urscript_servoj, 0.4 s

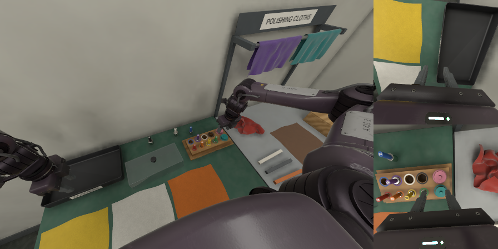R joints 96 73 -113 99 -66 -4 115, 471 -400 115, 14 0 -99, 0 -100 0, 48. L joints 119 62 -130 111 -72 7 46, 433 317 172, 0 0 -100, 100 1 0, 39. Torso joints 795. Base. Camera 126 -31 683, 61 -25 -75, -38 -92 0
servoj([1.6839, 1.2726, -1.9696, 1.7313, -1.1485, -0.0755, 2.0156]) # right
rq_move(143) # right
servoj([2.0845, 1.0836, -2.2759, 1.9394, -1.2614, 0.1303, 0.8031]) # left
rq_move(165) # left
set_torso([0.795])
set_base([0.000, 0.000, 0.0000])

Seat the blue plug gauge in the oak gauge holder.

servoj([1.6627, 1.0251, -1.9551, 1.6193, -1.1432, -0.0463, 2.1590]) # right
rq_move(175) # right
servoj([2.0830, 1.0852, -2.2770, 1.9412, -1.2592, 0.1274, 0.8033]) # left
set_torso([0.796])
set_base([0.000, 0.000, 0.0003])
